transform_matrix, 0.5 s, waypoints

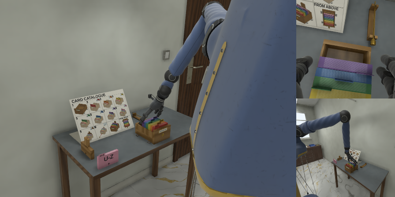R 369 -858 130, 36 -33 -88, -59 -81 6, 143, tips 0 -83 178, 15 84 178, -15 81 179. Base. Camera 256 607 788, 8 -94 -33, -99 -10 5
matrix: 0.725 -0.588 0.358 0.369 -0.493 -0.807 -0.326 -0.858 0.480 0.059 -0.875 0.130; gripper: 0.143; thumb: 0.000 -0.083 0.178; index: 0.015 0.084 0.178; middle: -0.015 0.081 0.179
base: 0.000 0.000 0.000

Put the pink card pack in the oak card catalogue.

matrix: 0.727 -0.591 0.350 0.405 -0.493 -0.804 -0.332 -0.779 0.477 0.069 -0.876 0.176; gripper: 0.147; thumb: 0.000 -0.086 0.176; middle: -0.015 0.083 0.178
